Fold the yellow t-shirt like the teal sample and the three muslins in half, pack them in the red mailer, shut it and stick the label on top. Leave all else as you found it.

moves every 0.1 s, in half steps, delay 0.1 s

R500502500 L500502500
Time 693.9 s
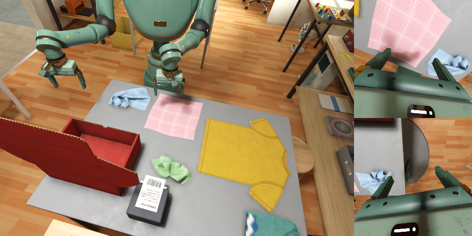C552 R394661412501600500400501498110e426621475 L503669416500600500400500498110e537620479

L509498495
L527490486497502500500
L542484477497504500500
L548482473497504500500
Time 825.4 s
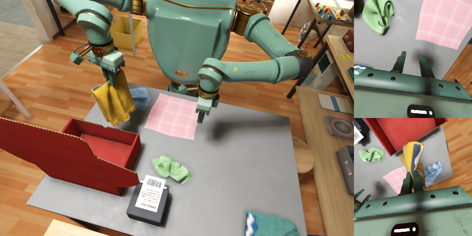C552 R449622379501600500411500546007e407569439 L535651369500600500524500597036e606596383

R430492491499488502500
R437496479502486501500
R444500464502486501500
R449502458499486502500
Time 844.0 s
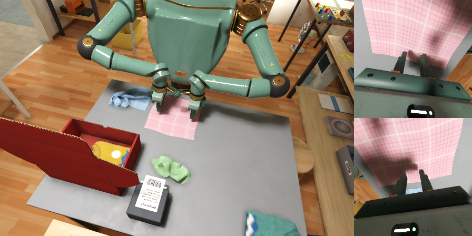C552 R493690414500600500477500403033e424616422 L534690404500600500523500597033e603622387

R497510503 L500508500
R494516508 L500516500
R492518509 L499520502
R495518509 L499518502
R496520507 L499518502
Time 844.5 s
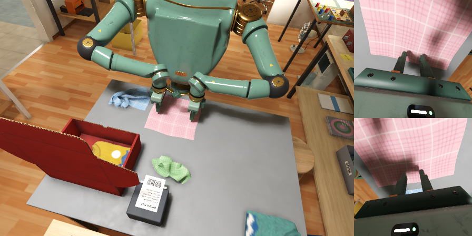C552 R492693415500600500477500403033e423619423 L534693404500600500523500597033e602624387

R495518506 L499518502
R496516505 L499516502
R497512503 L500512500
R499510502 L500510500
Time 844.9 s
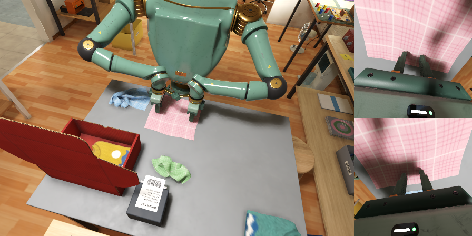C552 R491696416500600500477500403033e422621424 L534696404500600500523500597033e602626388

R500510500 L500510500
R502512501 L500510500
R502510501 L500510500
R500506500
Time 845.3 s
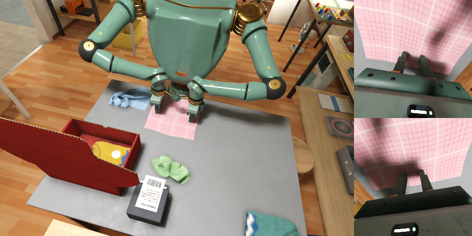C552 R491698416500600500477500403033e423622425 L534698404500600500523500597033e602627388

hold
L500504500500500500497
hold
hold
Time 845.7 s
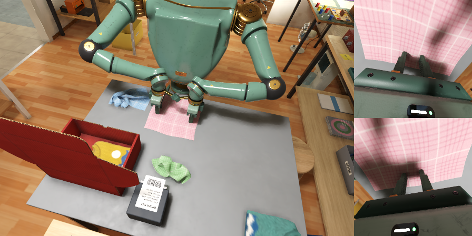C552 R491698416500600500477500403033e423622425 L534698404500600500523500597030e602627388

hold
R500504500498500499497
R500504500498500499509
R500504500500500500500
hold
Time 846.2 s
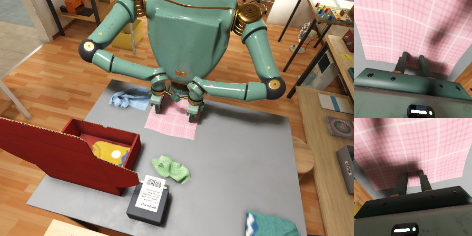C552 R491698416500600500477500403032e422622425 L534698404500600500523500597030e602627388

hold
R500506500 L500504500
R500506500500500500496 L500506500499500502497
hold
hold
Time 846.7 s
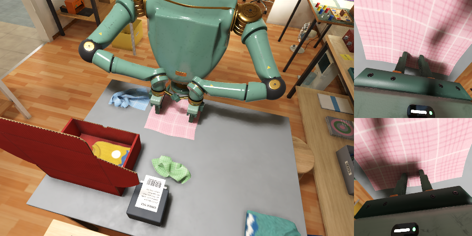C552 R491698416500600500477500403032e422622425 L534698404500600500523500597027e602627389

hold
hold
hold
R500506500497500500495 L500508500500500500496
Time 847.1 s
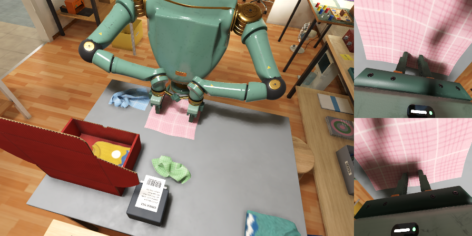C552 R491698416500600501477501403028e422622425 L534698404500600500523500597027e602627389

hold
R498508499500500500500
hold
R498508499500500500496 L501506498500500500496
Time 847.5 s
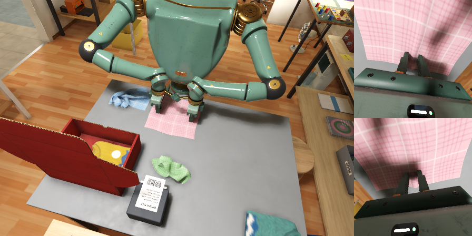C552 R491698416500600500477500403023e422622425 L534698404500600500523500597024e602627389

hold
hold
R498506499499500502496 L500506500497500500495
hold
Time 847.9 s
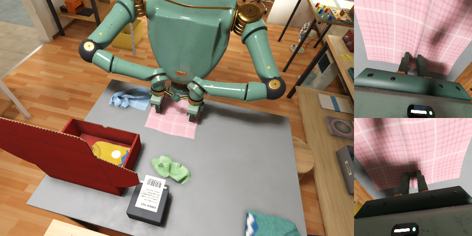C552 R491698416500600500477500403016e422622425 L534698404500600500523500597015e602627389

L500508500500500500500
hold
R500506500498502499495 L501506498500498500497
hold
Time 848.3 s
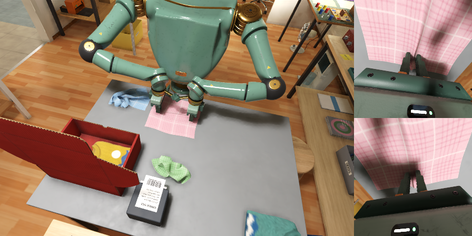C552 R491698416500600500477500403012e422622425 L534698404500600500523500597012e602627389

R499508502500500500500
hold
R498508499500500500497 L500506500500500500497
L500506500500500500505
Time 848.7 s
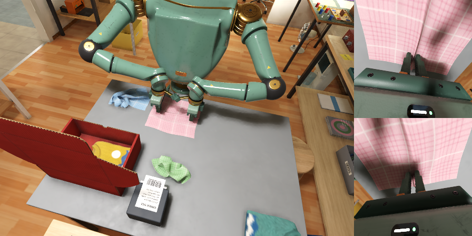C552 R491698416501600500477500403008e422622425 L534698404500600500523500597008e602627389

hold
hold
R497506500499500502497 L501506498500500500497
hold
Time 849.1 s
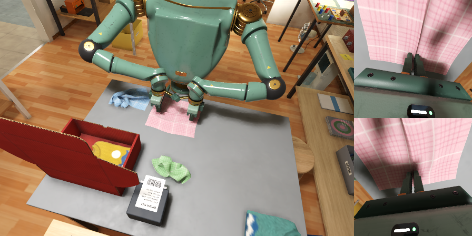C552 R491698416500600500477500403002e422622425 L534698404500600500523500597002e602627389

R499508502500500500505 L501506498500500500505
hold
R499508502500500500495 L500506500500500500495
hold
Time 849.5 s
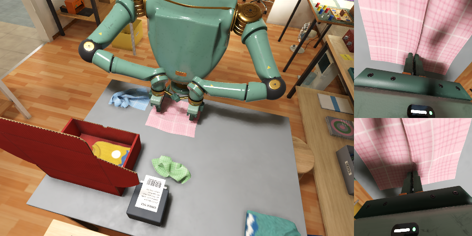C552 R491698416501600500477500403002e422622425 L534698404500600500523500597002e602627389

hold
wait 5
R497496500 L503496500
R497484500 L503484500
R497478500 L503476500
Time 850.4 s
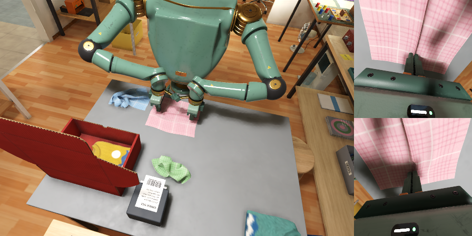C552 R491696416501600500477500403002e422621425 L534697404499600500523500597002e602626388

R497474500 L502474501
R498466499 L502466501
R498456496 L503456500
R498452499 L501452498
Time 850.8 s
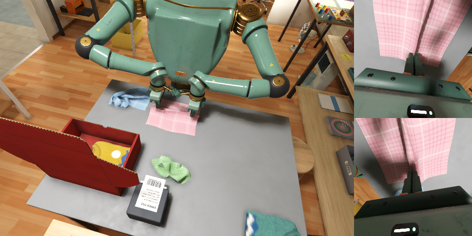C552 R491688415501600499477500403002e421615424 L534688404499600500523500597002e603621386

R498450499 L501452498
R498450499 L503452500e499464489
R498450499 L502450501
R498450499 L501450498
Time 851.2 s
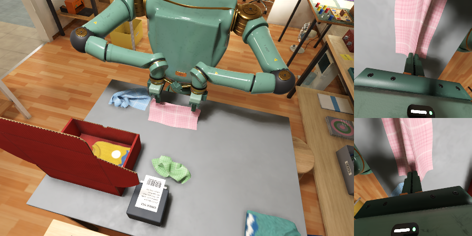C552 R490677415501600499477500403002e420607422 L534677404499600500523500597002e603614384

R498450499 L501450498
R498452499 L502452501
R498452499e497458500 L502450501
R498450499e499458502 L501450498
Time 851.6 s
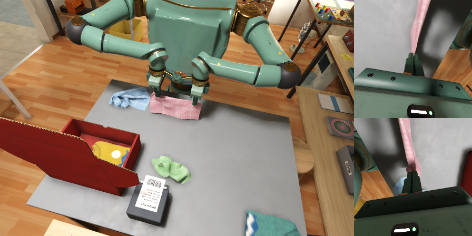C552 R490666414501600500477500403002e419598422 L534666403499600500523500597002e603605383

R498454499 L501454498
R499472502 L502472501
R499492502
hold
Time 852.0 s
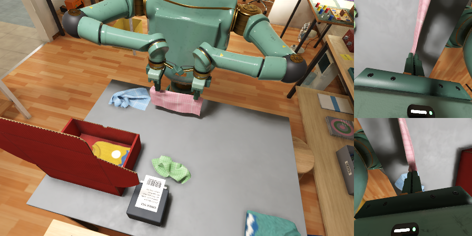C552 R490659414501600500477500403002e419593422 L534659403499600500523500597002e603599382

L501502498498502499500
hold
hold
hold
